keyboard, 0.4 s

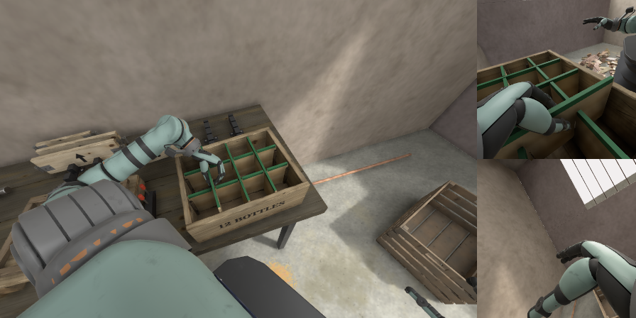R 334 420 20, -8 12 99, 96 -27 11, 81, tips 13 -10 103, 18 89 104, 3 90 105. L -113 477 294, 4 80 -60, -98 -7 -16, 0, tips 13 -28 106, 16 -41 100, 4 -41 97. Base. Head 40 46. Camera 1369, -6 78 63, 100 8 0

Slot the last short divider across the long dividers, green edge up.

L> f19
